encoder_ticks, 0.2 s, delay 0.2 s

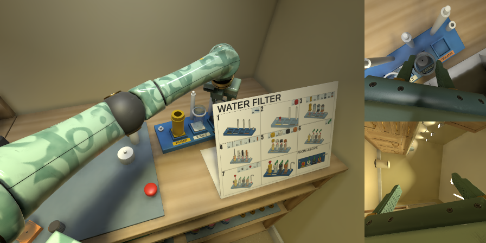R joints 5 21 -120 32 -64 109 -150, -191 -203 744, -79 54 29, 0 -47 88, 110. L joints 74 4 -57 53 70 -97 -116, 667 62 1015, 40 -4 -91, -10 -100 0, 44. Torso joints 387. Base. Camera 127 27 1426, 67 23 -71, 33 -94 0
2106,2285,683,2417,1319,3291,337,110,2890,2089,1401,2655,2845,949,723,44,387,0,0,2048

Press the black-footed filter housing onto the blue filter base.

2105,2285,683,2416,1319,3291,337,110,2877,2088,1395,2647,2829,973,713,33,387,0,0,2048
